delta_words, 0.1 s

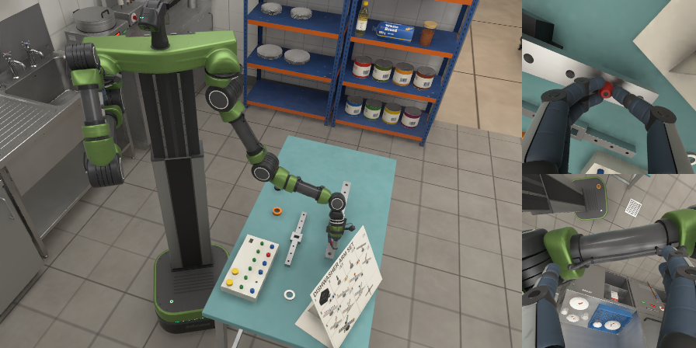R -504 792 1165, 0 100 0, 17 0 -98, 126, tips 0 -75 146, 12 74 147, -12 74 147. L 375 1523 1197, 4 99 12, 0 12 -99, 9, tips 0 12 144, 12 -13 146, -12 -14 146. Base. Camera 2451, 2 68 74, 100 -3 0

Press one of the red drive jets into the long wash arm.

R right 0 L left 1 up 6 away 4 tipnear 3 tipleft 1 close 9t500484493i500514495m500514495 B500500500
